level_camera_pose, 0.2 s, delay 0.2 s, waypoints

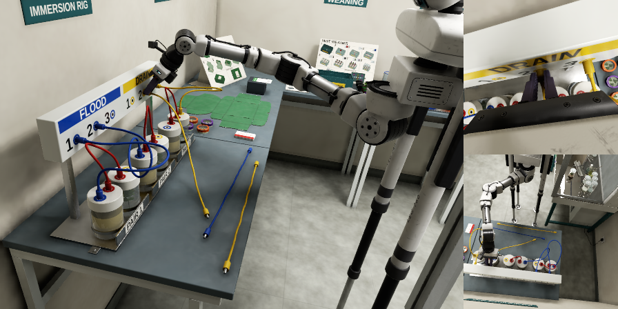R -262 401 1161, -58 81 11, 20 0 98, 14. Camera 668, 4 48 88, 100 -8 0
R435600540442581511520500598014

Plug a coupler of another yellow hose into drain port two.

R435600540442581511519501598025
